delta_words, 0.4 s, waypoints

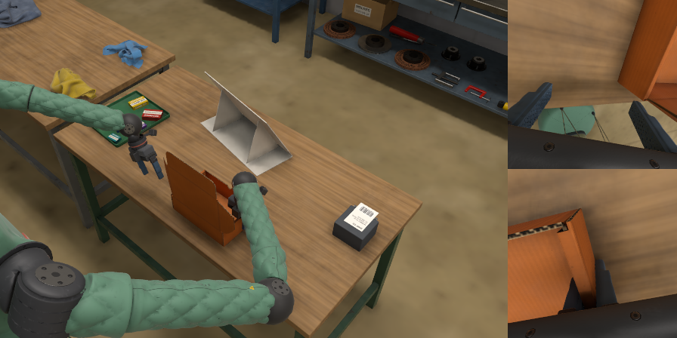R -29 1443 1135, -4 100 -4, 75 0 -66, 9. L -375 1368 1321, 31 91 -29, 67 -43 -61, 100. Base. Camera 2251, 1 71 70, 100 -1 0

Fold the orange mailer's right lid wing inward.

R down 11 near 1 tipaway 0 close 9 L right 8 down 2 near 24 tipnear 1 ccw 1 tipright 5 B500500500
